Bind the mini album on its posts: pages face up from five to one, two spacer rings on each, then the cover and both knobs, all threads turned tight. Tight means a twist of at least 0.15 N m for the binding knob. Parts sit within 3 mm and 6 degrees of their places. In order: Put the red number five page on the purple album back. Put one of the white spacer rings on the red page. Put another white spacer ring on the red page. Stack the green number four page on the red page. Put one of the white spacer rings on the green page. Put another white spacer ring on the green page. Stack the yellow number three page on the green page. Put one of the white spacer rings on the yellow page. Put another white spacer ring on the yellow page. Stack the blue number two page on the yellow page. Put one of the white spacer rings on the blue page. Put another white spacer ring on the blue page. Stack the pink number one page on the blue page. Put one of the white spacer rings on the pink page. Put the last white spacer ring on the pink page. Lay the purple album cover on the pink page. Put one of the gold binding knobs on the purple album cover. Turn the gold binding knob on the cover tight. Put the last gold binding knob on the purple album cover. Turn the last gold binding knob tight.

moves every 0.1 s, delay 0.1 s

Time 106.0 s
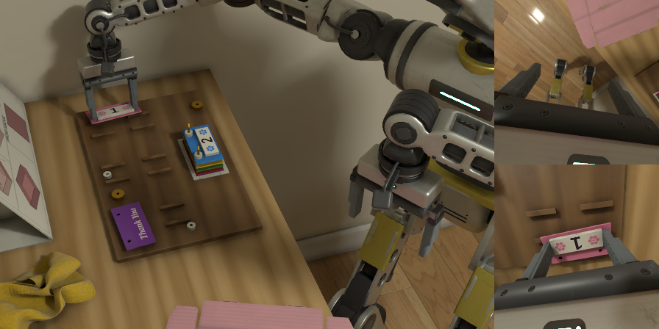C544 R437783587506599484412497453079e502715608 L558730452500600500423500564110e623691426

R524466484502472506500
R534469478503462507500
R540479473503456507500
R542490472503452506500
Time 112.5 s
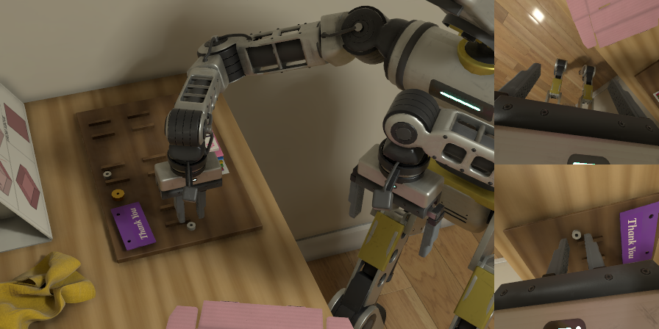C544 R480785510500600500405500468026e493745579 L558730452500600500423500564110e623692426

R500506499
R500510499
R500513500499500500500
R500514500
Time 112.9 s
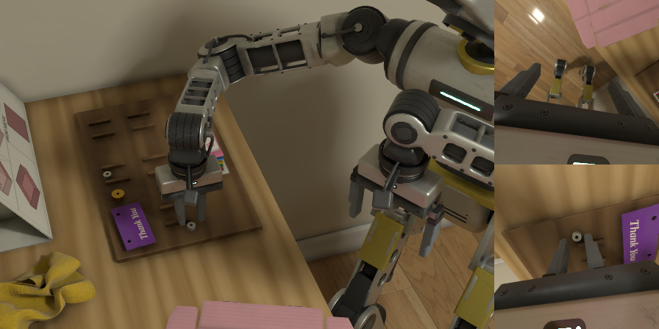C544 R480788509500600500405500468026e494746579 L558730452500600500423500564110e623691426

R500511500
R500506500
R500502500
hold
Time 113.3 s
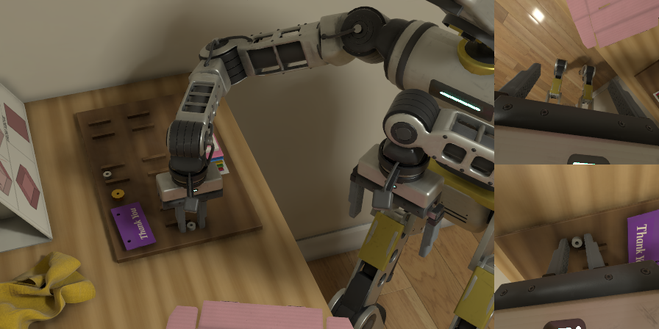C544 R480792510500600500405500468026e494747580 L558730452500600500423500564110e623691426

R500500500500500500486
hold
hold
hold
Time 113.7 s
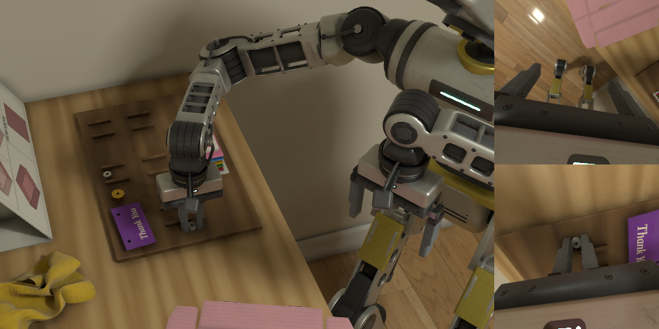C544 R480792510500600500405500468015e494747580 L558730452500600500423500564110e623691426

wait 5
R499499499
hold
R500500500
hold
hold
R500496500500501500500
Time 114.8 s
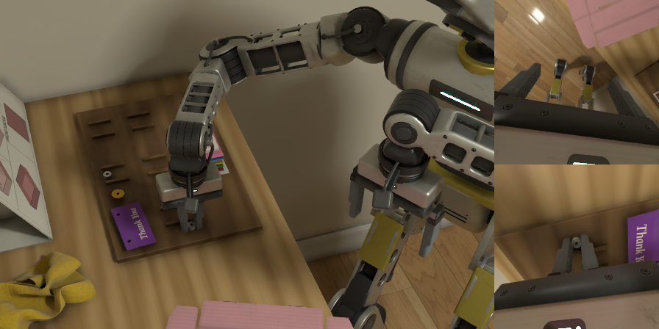C544 R480791510500600500405500468015e494747580 L558730452500600500423500564110e623691426

R500490501500503500500
R501479507500509500500
R501470514500518500500e497484512
R502465523500531500500e497474522
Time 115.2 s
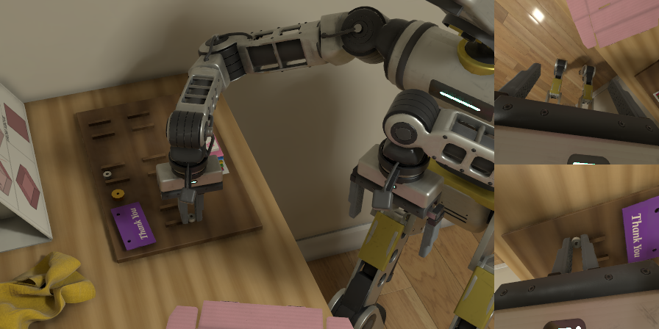C544 R480783512500600500402500482015e494743582 L558730452500600500423500564110e623691426

R503467531500541500500
R504476535500547499500
R504486536500549499500
R504494536501549499500
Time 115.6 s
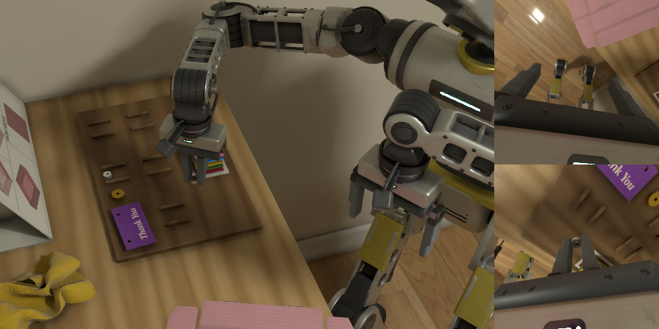C544 R482773526500600499411500546015e496731596 L558730452500600500423500564110e623692426

R504498536501548500500
R504500533500544500500
R503500528500538500500
R501500519500526499500
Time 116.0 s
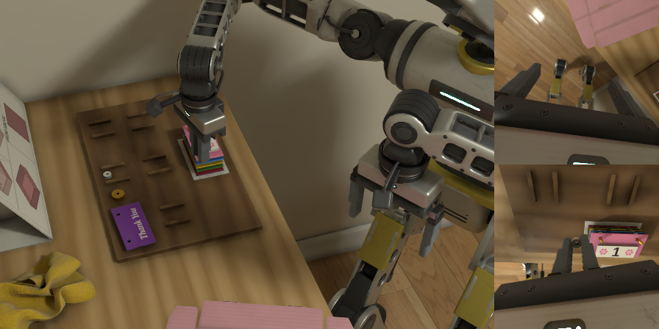C544 R484772540499600500457500590015e504710609 L558730452500600500423500563110e623692426

R500500510500514499500
R500500504500505500500
hold
hold
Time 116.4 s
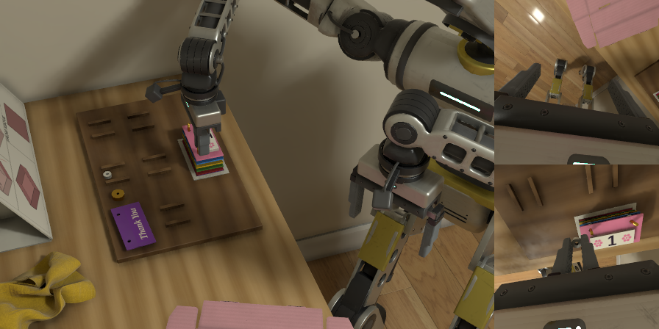C544 R484772543500600500468500595015e506706611 L558730452500600500423500564110e623692426

R500500500500500500500
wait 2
R498500503
R497501507
R495503513
R494505516
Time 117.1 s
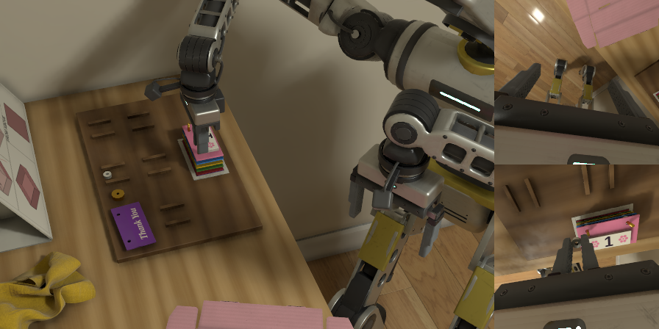C544 R483773547500600500468500595015e508703612 L558730452500600500423500564110e623692426

R495504512500501500500
R497504505
R499503501
R500504500
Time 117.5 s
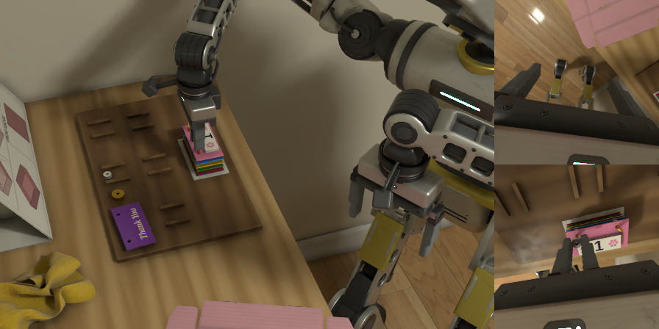C544 R481775549500600500469500595015e509700613 L558730452500600500423500564110e623692426

R500504500
R500505500
R500508500
R500512501
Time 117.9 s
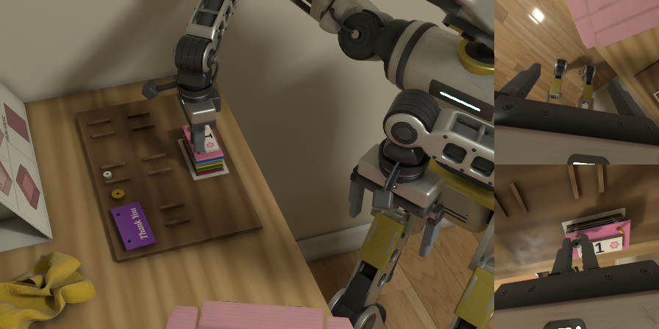C544 R482778549500600500469500595015e509701613 L558730452500600500423500564110e623692426

R500510500
R500506500500500500510
R500503500
R500502500
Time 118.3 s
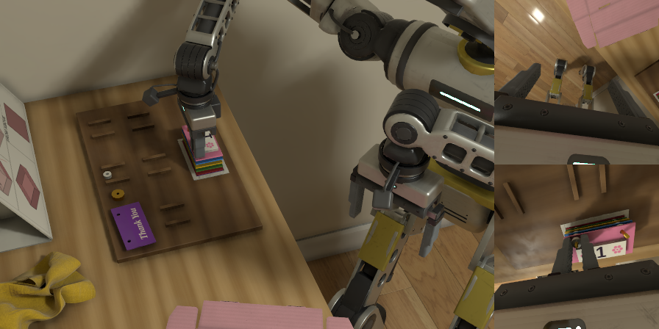C544 R481780549500600500469500595015e508702612 L558730452500600500423500564110e623692426

hold
hold
hold
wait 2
R500495500
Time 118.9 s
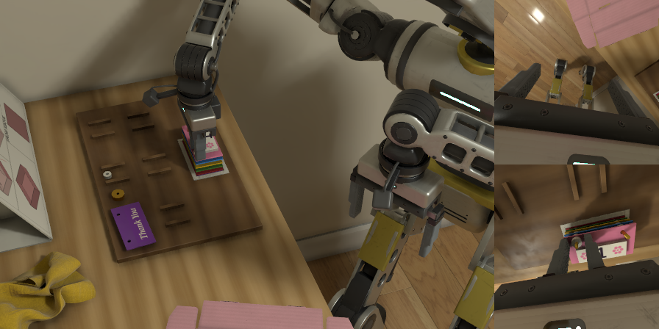C544 R482780549500600500469500595025e508702612 L558730452500600500423500564110e623692426

R498490500500498500500
R492481499500492500500
R483475498500485500500
R470479495500475500500
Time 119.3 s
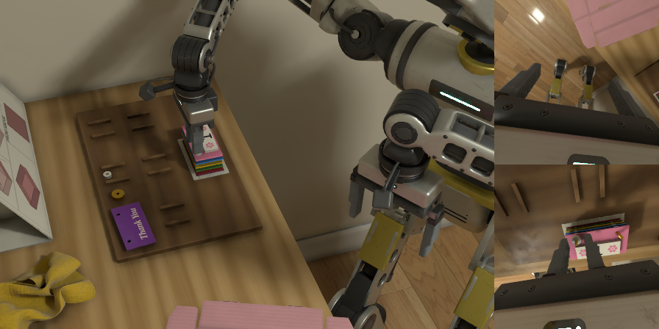C544 R478773549500600500458500591025e508702612 L558730452500600500423500564110e623692426

R458489494500465500500
R451502493500458500500
R449511493500456501500
R448523493500455501500e481552470
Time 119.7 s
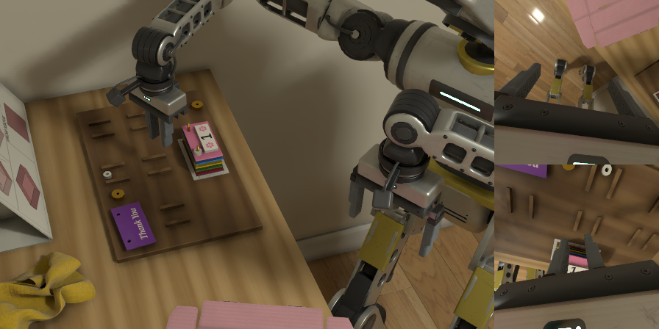C544 R456773546500600499412501547025e500719605 L558730452500600500423500564110e623692426

R449530493500456501500
R454529493501460501500
R463523495501467501500
R475513496500478501500
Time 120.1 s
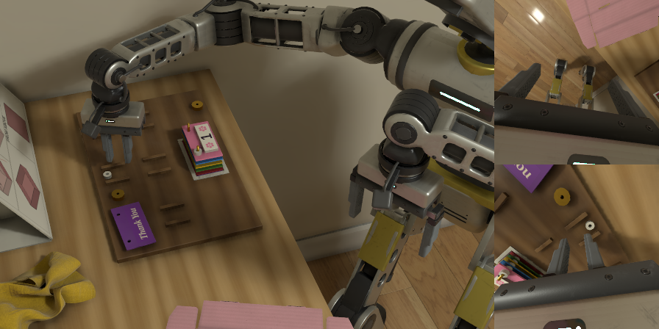C544 R439783544501600500400501500025e494735591 L558730452500600500423500564110e623692426

R487505499500488501500
R494500500
R498500500
hold
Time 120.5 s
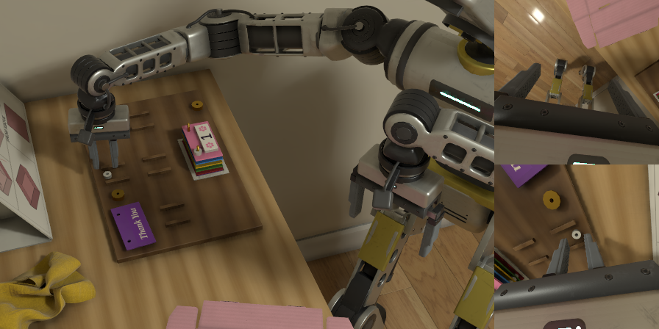C544 R436784544501600500401501489025e493736587 L558730452500600500423500563110e623692426

hold
R500500500
R500501500
R500506499
R501510499
R501514500
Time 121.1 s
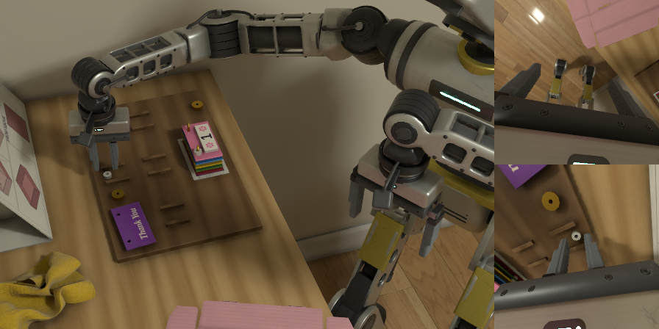C544 R436787544500600500401500489025e493737587 L558730452500600500423500564110e623692426

R500514500
R500510500
R500506500
hold
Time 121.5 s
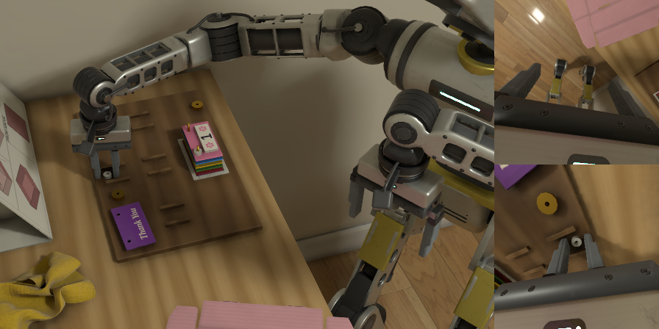C544 R436791544500600500401500489025e493738588 L558730452500600500423500564110e623692426

hold
R500500499500500501487
hold
R500500500500500500500
